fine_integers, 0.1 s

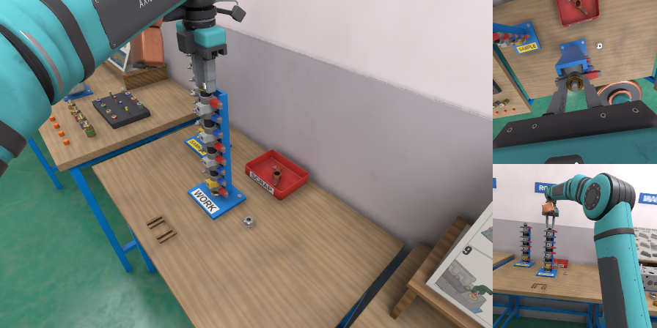R 660 449 368, -1 -1 -100, 11 -99 0, 31. Base. Camera 406 -83 633, 43 63 -65, 82 -57 0
65972,44857,36832,31317,1702,-108,3073,0,0,0

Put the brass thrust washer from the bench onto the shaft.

66030,44877,36671,31382,1706,-40,4373,-4,0,0
